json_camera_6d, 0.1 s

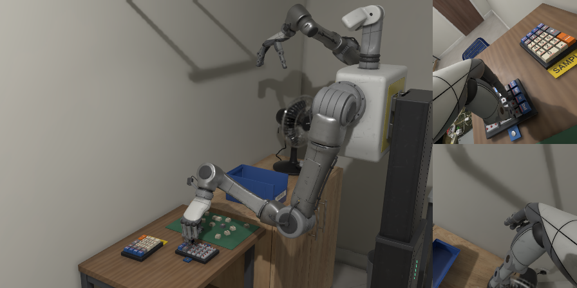R 235 -340 1981, -1 95 30, -80 -19 57, 104, tips 9 -10 133, 25 112 135, 7 113 135, -11 113 131. L -83 331 1619, 5 92 38, 53 -35 77, 11, tips 15 -31 134, 17 -70 136, 7 -48 77, -11 -44 71. Base. Camera 1647, 1 -95 -30
{"right": {"position": [0.235, -0.340, 1.981], "rotation": [-0.602, 0.232, -0.764, -0.798, -0.186, 0.573], "gripper": 0.104, "thumb": [0.009, -0.010, 0.133], "index": [0.025, 0.112, 0.135], "middle": [0.007, 0.113, 0.135], "ring": [-0.011, 0.113, 0.131]}, "left": {"position": [-0.083, 0.331, 1.619], "rotation": [-0.847, -0.164, 0.505, 0.529, -0.351, 0.773], "gripper": 0.011, "thumb": [0.015, -0.031, 0.134], "index": [0.017, -0.070, 0.136], "middle": [0.007, -0.048, 0.077], "ring": [-0.011, -0.044, 0.071]}, "base": [0.000, 0.000, 0.000]}

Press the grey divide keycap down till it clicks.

{"right": {"position": [0.235, -0.340, 1.982], "rotation": [-0.602, 0.233, -0.763, -0.798, -0.185, 0.573], "gripper": 0.104, "thumb": [0.009, -0.010, 0.133], "index": [0.025, 0.112, 0.135], "middle": [0.007, 0.113, 0.135], "ring": [-0.011, 0.113, 0.131]}, "left": {"position": [-0.082, 0.336, 1.621], "rotation": [-0.847, -0.164, 0.506, 0.529, -0.350, 0.773], "gripper": 0.011, "thumb": [0.016, -0.031, 0.134], "index": [0.016, -0.070, 0.136], "middle": [0.007, -0.047, 0.079], "ring": [-0.011, -0.044, 0.071]}, "base": [0.000, 0.000, 0.000]}
